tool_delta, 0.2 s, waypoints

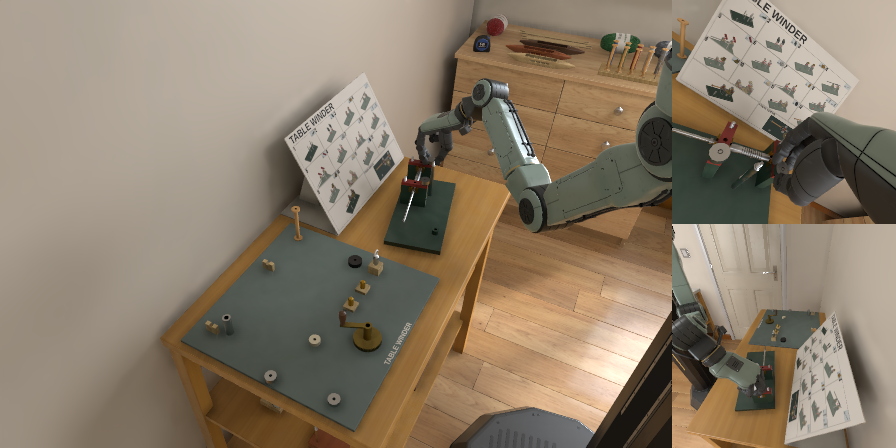R 257 864 1250, 0 100 1, -81 -1 59, 12, tips 17 41 147, 33 69 150, 9 74 150, -13 52 68. Base. Camera 976, -1 66 75, 100 2 0

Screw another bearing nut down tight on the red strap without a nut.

R501498499501501505488t509534485i494481492m499481491r500499500 B500500500
